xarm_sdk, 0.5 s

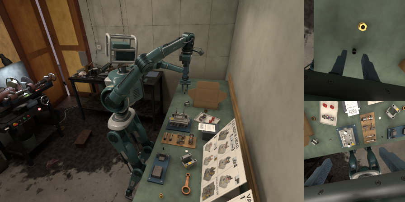R 459 8 477, 0 0 -100, 0 -100 0, 110. L 399 613 44, 1 0 -100, 100 1 1, 34. Base. Camera 552 -1034 882, -26 82 -51, 96 27 -6
right.set_servo_cartesian([458.8, 8.3, 476.5, -180.0, 0.0, 0.0])
right.set_gripper_position(850)
left.set_servo_cartesian([398.7, 613.1, 44.2, 179.4, 0.2, 90.5])
left.set_gripper_position(264)
base.move(0.0, 0.0, 0.0)

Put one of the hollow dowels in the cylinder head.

right.set_servo_cartesian([458.7, 8.4, 476.2, -180.0, 0.0, 0.0])
left.set_servo_cartesian([399.1, 612.9, 19.6, 179.3, 0.3, 90.5])
base.move(0.0, 0.2, 0.0)
